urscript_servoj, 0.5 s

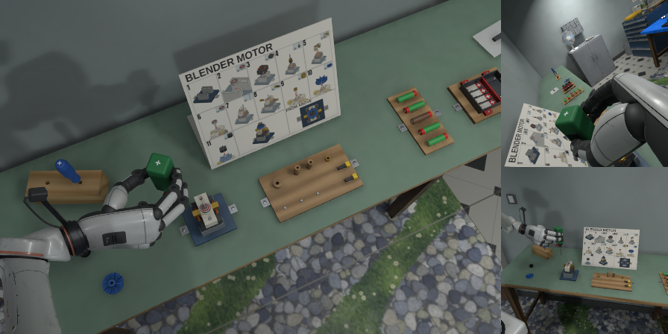R joints -30 22 106 140 -100 53, 661 25 1108, 80 -42 -43, -46 -89 1, 35, tips 20 39 176, 33 95 179, 8 96 178, -14 61 79, -31 59 72. Torso joints 527. Base. Camera 302 -98 1928, 39 -7 -92, -17 -99 0
servoj([-0.5160, 0.3926, 1.8546, 2.4518, -1.7457, 0.9294])
rq_move(189)
set_thumb([0.020, 0.039, 0.176])
set_index([0.033, 0.095, 0.179])
set_middle([0.008, 0.096, 0.178])
set_ring([-0.014, 0.061, 0.079])
set_little([-0.031, 0.059, 0.072])
set_torso([0.527])
set_base([0.000, 0.000, 0.0000])

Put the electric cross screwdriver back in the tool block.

servoj([-0.6630, 0.5008, 1.6809, 2.4741, -1.7830, 0.8488])
rq_move(217)
set_thumb([0.027, 0.081, 0.161])
set_index([0.030, 0.070, 0.171])
set_middle([0.008, 0.074, 0.169])
set_ring([-0.015, 0.061, 0.079])
set_little([-0.030, 0.059, 0.072])
set_base([0.000, 0.000, -0.0002])
